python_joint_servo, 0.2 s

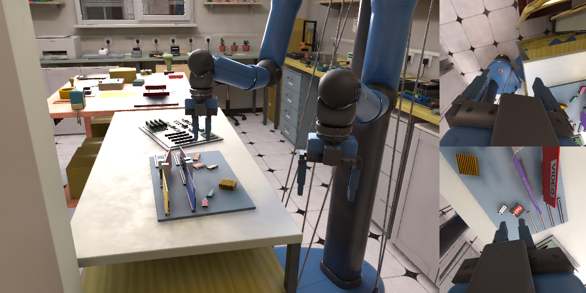R joints -21 12 97 0 -109 -43, 475 -65 116, 0 -1 -100, 90 -43 0, 26. L joints 29 -6 118 0 -111 25, 354 365 114, 1 1 -100, 81 -59 1, 94. Torso joints 805. Base. Camera 827 879 477, -37 -85 -37, -92 40 0
right.servo_j([-0.367, 0.206, 1.694, -0.006, -1.902, -0.758])
right.gripper.move(0.026)
left.servo_j([0.498, -0.104, 2.053, -0.001, -1.933, 0.443])
left.gripper.move(0.094)
torso.move(0.805)
base.move(0.000, 0.000, 0.000)

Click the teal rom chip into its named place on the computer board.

right.servo_j([-0.457, 0.299, 1.591, 0.003, -1.890, -0.542])
